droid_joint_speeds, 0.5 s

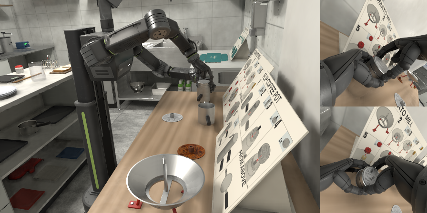R joints 114 -1 -121 90 79 -74 116, 538 41 109, 0 0 -100, 91 -42 0, 57, tips 14 5 105, 20 74 105, 5 75 105, -8 35 47, -18 35 43. L joints 30 38 -42 94 118 -30 19, 538 43 84, -18 -98 -8, -98 17 7, 59, tips 12 -5 104, 18 -76 106, 4 -79 105, -10 -80 102, -23 -78 91. Torso joints 704. Base. Camera 612 -1159 461, -24 90 -38, 97 23 -6

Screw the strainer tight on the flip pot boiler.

[0.03, 0.21, -0.01, 0.23, -0.24, 0.38, -0.46, 0.25, 0.000, -0.056, 0.006, 0.004, 0.031, 0.002, 0.001, 0.033, 0.005, 0.000, 0.000, 0.000, 0.000, 0.000, 0.000, 0.01, 0.00, -0.01, 0.00, 0.00, 0.00, 0.01, 0.45, 0.002, 0.002, 0.002, -0.002, -0.001, 0.002, 0.000, 0.000, 0.000, 0.000, 0.000, 0.000, 0.000, 0.000, 0.000, -0.001, 0.000, 0.000, 0.000]
